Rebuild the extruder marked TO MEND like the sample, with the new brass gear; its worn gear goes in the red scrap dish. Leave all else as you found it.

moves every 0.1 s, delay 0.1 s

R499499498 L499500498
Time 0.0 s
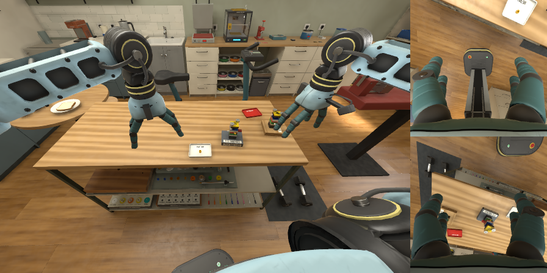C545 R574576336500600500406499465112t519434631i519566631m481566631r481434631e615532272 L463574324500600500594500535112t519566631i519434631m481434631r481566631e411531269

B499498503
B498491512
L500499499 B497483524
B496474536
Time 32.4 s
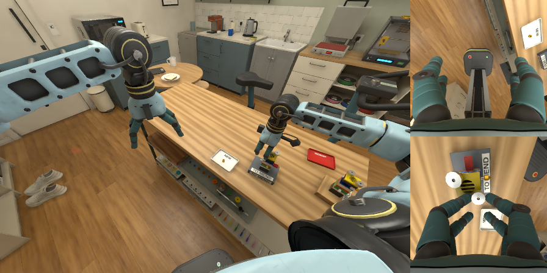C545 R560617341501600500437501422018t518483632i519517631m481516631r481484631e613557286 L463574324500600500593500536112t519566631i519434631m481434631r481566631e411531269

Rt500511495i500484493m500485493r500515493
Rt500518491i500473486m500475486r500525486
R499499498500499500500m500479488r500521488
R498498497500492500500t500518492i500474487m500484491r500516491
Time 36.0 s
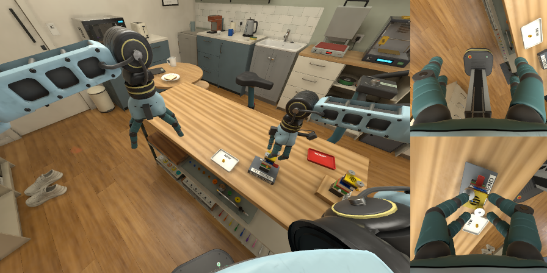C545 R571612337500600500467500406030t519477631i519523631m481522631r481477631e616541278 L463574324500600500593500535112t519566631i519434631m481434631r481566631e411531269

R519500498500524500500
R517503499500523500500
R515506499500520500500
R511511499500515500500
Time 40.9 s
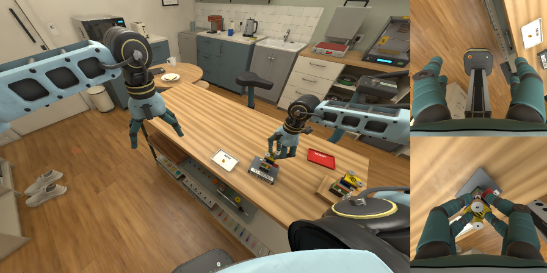C545 R574616340500600500519500402016t519484631i519517630m481517630r481484630e616542279 L463574324500600500593500535112t519566631i519434631m481434631r481566631e411531269

Rt500506498i500491497m500491497r500509497
Rt500498501i500502501m500502501r500497501
hold
Ri500504502m500504502
hold
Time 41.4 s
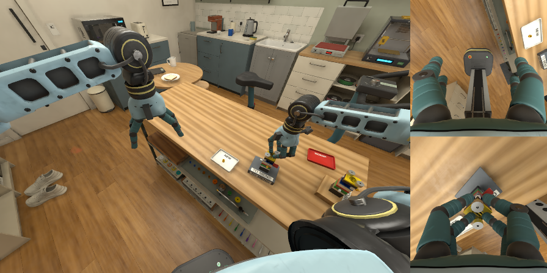C545 R574616340500600500519500402015t519484631i519516631m481515631r481484631e616542279 L463574324500600500593500535112t519566631i519434631m481434631r481566631e411531269

hold
R500499497
R497499494
R481499491
R466499491
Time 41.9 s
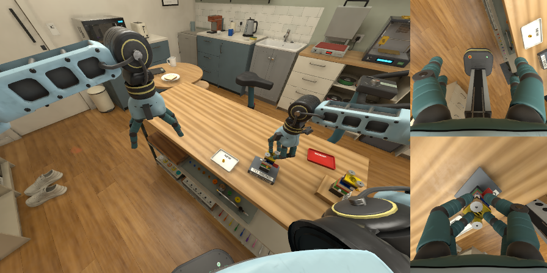C545 R573616339500600500519500402016t519484631i519516631m481516631r481484631e616542278 L463574324500600500593500535112t519566631i519434631m481434631r481566631e411531269

R466499497
R477500502t499504499
R505499507r500504499
R529499508r500502500
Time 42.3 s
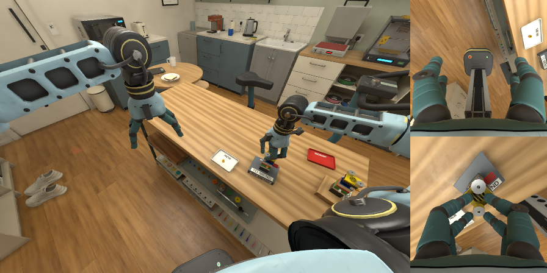C545 R566616339500600500519500402016t518484631i519516631m481516631r481483631e616549282 L463574324500600500593500536112t519566631i519434631m481434631r481566631e411531269

R533499502
R522500495
R494500490
R469499489
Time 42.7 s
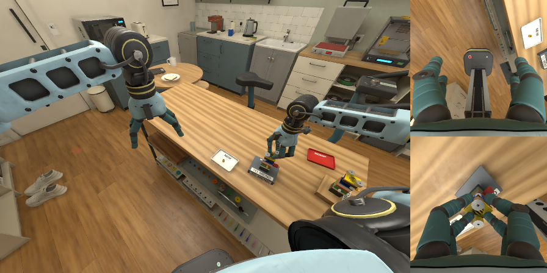C545 R573617339500600500519500402016t518484631i519517631m481517631r481484631e615542279 L463574324500600500593500535112t519566631i519434631m481434631r481566631e411531269

R466498495
R477499501
R506499507
R530499509
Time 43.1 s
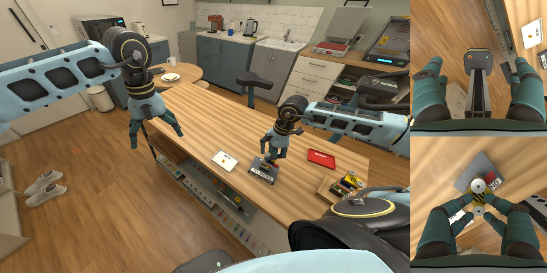C545 R566616339500600500519500402016t518484631i519516631m481516631r481484631e616548282 L463574324500600500593500536112t519566631i519434631m481434631r481566631e411531269

R533500502
R521499495
R493499490
R469498489
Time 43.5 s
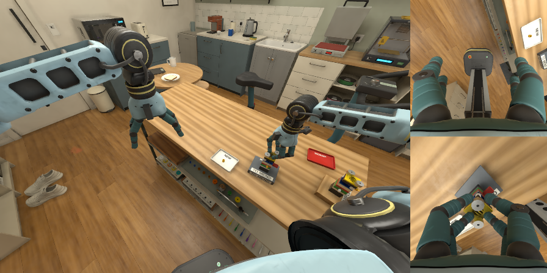C545 R573617339500600500519500402016t518484631i519517631m481516631r481484631e615542279 L463574324500600500593500535112t519566631i519434631m481434631r481566631e411531269

R466498495
R477499501
R506499507
R530500509
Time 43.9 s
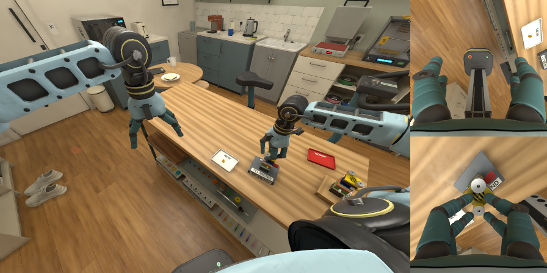C545 R566616339500600500519500402016t518484631i519516631m481516631r481484631e616548282 L463574324500600500593500536112t519566631i519434631m481434631r481566631e411531269

R533500502e503480487
R522499495
R493499490
R469499488
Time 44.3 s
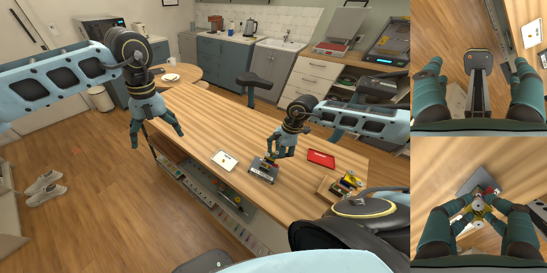C545 R573617339500600500519500402016t518484631i519517631m481517631r481484631e616543279 L463574324500600500593500535112t519566631i519434631m481434631r481566631e411531269

R466498495
R477499501
R506499507
R530499509
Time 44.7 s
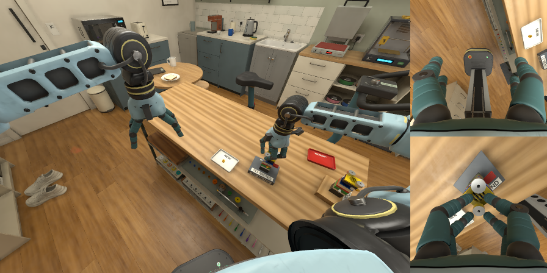C545 R566616339500600500519500402016t518484631i519516631m481516631r481484631e616549282 L463574324500600500593500536112t519566631i519434631m481434631r481566631e411531269

R533500502
R522500495
R493500490
R469499488
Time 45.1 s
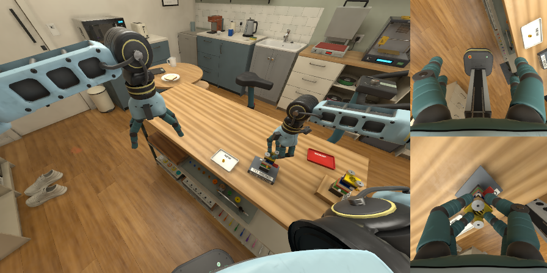C545 R573617339500600500519500402016t518484631i519517631m481517631r481484631e615543279 L463574324500600500593500535112t519566631i519434631m481434631r481566631e411531269

R466498495
R477499501
R506498507
R530499509
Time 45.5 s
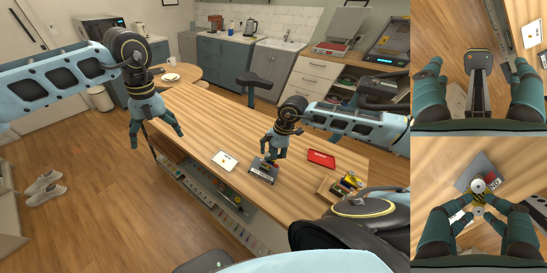C545 R566616339500600500519500402016t518484631i519516631m481516631r481484631e616549282 L463574324500600500593500536112t519566631i519434631m481434631r481566631e411531269

R533500502
R521499495
R493500490
R469499489
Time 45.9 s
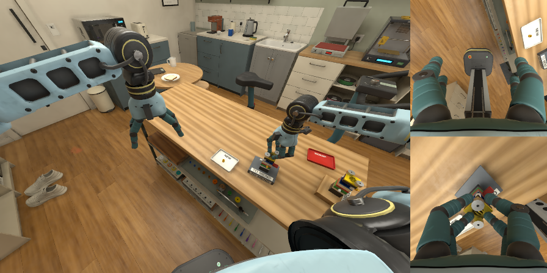C545 R573617339500600500519500402016t518484631i519517631m481516631r481484631e615542279 L463574324500600500593500535112t519566631i519434631m481434631r481566631e411531269

R466498495
R477499501
R506498507
R530499509
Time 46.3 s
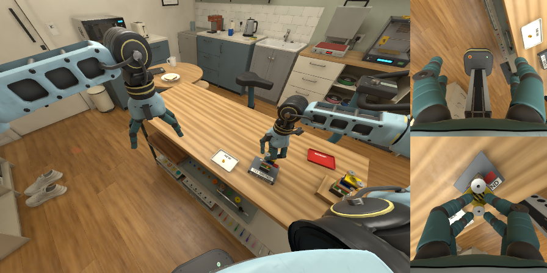C545 R566616339500600500519500402016t518484631i519516631m481516631r481484631e616548282 L463574324500600500593500536112t519566631i519434631m481434631r481566631e411531269

R533500502
R522500495
R493500490i500497499
R470499488
